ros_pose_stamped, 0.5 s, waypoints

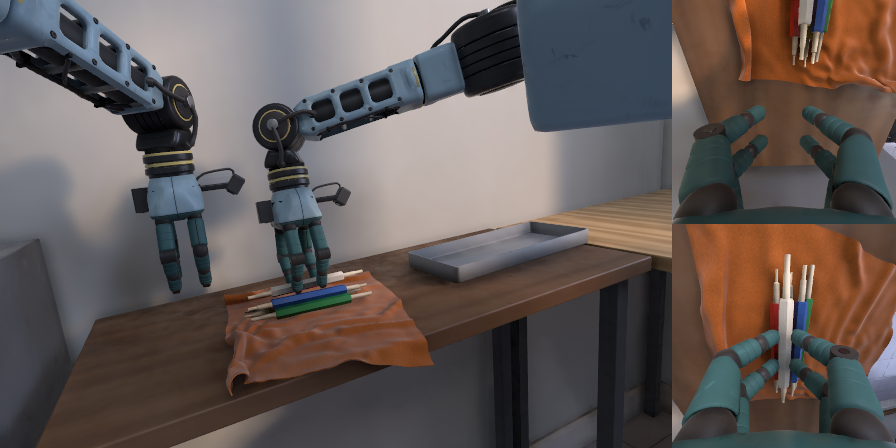R 476 105 40, -17 2 -99, -97 14 17, 9, tips 19 -11 131, 19 14 132, -19 13 131, -19 -13 131. L 519 256 77, 0 0 -100, -99 16 0, 37, tips 19 26 131, 19 -26 131, -19 -26 131, -19 26 131. Base. Camera -17 326 216, 85 -49 -18, -51 -85 -11
right_pose: {position: {x: 0.4755, y: 0.1047, z: 0.0396}, orientation: {x: 0.651, y: -0.754, z: -0.065, w: 0.056}}
right_gripper: {position: 0.0092}
right_thumb: {thumb_x: 0.0189, thumb_y: -0.0113, thumb_z: 0.1305}
right_index: {index_x: 0.0186, index_y: 0.0142, index_z: 0.1316}
right_middle: {middle_x: -0.0186, middle_y: 0.0130, middle_z: 0.1313}
right_ring: {ring_x: -0.0186, ring_y: -0.0127, ring_z: 0.1311}
left_pose: {position: {x: 0.5194, y: 0.2556, z: 0.0772}, orientation: {x: 0.648, y: -0.762, z: 0.000, w: 0.000}}
left_gripper: {position: 0.0367}
left_thumb: {thumb_x: 0.0187, thumb_y: 0.0264, thumb_z: 0.1310}
left_index: {index_x: 0.0186, index_y: -0.0265, index_z: 0.1311}
left_middle: {middle_x: -0.0186, middle_y: -0.0263, middle_z: 0.1310}
left_ring: {ring_x: -0.0186, ring_y: 0.0264, ring_z: 0.1310}
base: {forward: 0.0000, left: 0.0000, turn_left: 0.000}

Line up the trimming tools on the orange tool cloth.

right_pose: {position: {x: 0.4750, y: 0.1051, z: 0.0381}, orientation: {x: 0.651, y: -0.754, z: -0.065, w: 0.057}}
right_gripper: {position: 0.0000}
right_thumb: {thumb_x: 0.0188, thumb_y: -0.0015, thumb_z: 0.1262}
right_index: {index_x: 0.0186, index_y: -0.0010, index_z: 0.1258}
right_middle: {middle_x: -0.0186, middle_y: -0.0018, middle_z: 0.1256}
right_ring: {ring_x: -0.0186, ring_y: 0.0010, ring_z: 0.1256}
left_pose: {position: {x: 0.5193, y: 0.2557, z: 0.0772}, orientation: {x: 0.648, y: -0.762, z: 0.000, w: 0.000}}
left_gripper: {position: 0.0370}
left_thumb: {thumb_x: 0.0187, thumb_y: 0.0266, thumb_z: 0.1310}
left_index: {index_x: 0.0186, index_y: -0.0261, index_z: 0.1312}
left_middle: {middle_x: -0.0186, middle_y: -0.0270, middle_z: 0.1311}
left_ring: {ring_x: -0.0186, ring_y: 0.0270, ring_z: 0.1311}
base: {forward: -0.0001, left: -0.0002, turn_left: -0.001}
